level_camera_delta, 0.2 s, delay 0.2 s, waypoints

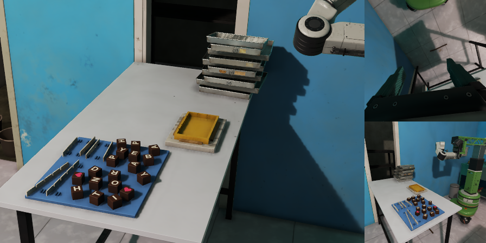R 650 472 1537, 0 100 0, -53 0 -85, 94. Base. Camera 811, 2 45 90, 100 -4 0

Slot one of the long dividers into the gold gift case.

R500500501 B530514513
